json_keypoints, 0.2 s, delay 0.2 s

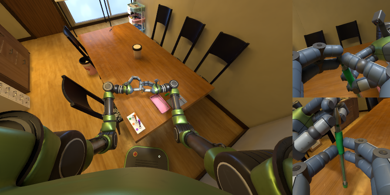R 589 83 153, 28 96 -9, 95 -29 -14, 5, tips 0 -12 145, 12 10 146, -12 10 146. L 597 89 204, 61 -78 16, -70 -62 -36, 0, tips 0 9 129, 12 -6 130, -12 -9 132. Base. Camera 104 7 741, 54 5 -84, 9 -100 0
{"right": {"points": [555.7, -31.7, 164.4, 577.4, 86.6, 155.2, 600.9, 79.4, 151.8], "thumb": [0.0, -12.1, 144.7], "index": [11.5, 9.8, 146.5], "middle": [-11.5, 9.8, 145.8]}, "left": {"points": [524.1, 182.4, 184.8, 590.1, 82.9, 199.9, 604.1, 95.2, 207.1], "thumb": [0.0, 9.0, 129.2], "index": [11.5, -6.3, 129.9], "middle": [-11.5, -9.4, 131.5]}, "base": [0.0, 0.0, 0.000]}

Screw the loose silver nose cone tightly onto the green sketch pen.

{"right": {"points": [555.6, -31.8, 164.2, 579.6, 85.8, 154.6, 598.6, 80.0, 151.8], "thumb": [0.0, 2.0, 138.6], "index": [11.5, -4.9, 139.8], "middle": [-11.5, -1.9, 140.4]}, "left": {"points": [524.1, 182.7, 187.0, 590.1, 83.1, 202.1, 604.2, 95.6, 209.3], "thumb": [0.0, 8.0, 129.2], "index": [11.5, -4.6, 129.1], "middle": [-11.5, -4.5, 128.6]}}
